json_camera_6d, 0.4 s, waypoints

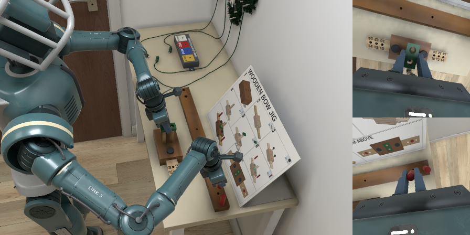R 148 210 1263, 32 58 75, 21 73 -65, 15. L -32 31 1376, 28 59 76, 21 74 -65, 27. Base. Camera 1185, 3 -67 -75
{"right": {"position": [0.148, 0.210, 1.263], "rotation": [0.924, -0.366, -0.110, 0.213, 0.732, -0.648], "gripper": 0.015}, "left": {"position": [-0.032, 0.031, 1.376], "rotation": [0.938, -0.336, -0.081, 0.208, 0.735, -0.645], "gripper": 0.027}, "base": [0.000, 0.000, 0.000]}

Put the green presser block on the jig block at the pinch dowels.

{"right": {"position": [0.148, 0.209, 1.263], "rotation": [0.924, -0.366, -0.110, 0.213, 0.732, -0.648], "gripper": 0.000}, "left": {"position": [-0.033, 0.051, 1.397], "rotation": [0.936, -0.341, -0.085, 0.207, 0.731, -0.650], "gripper": 0.000}, "base": [0.000, 0.000, 0.000]}
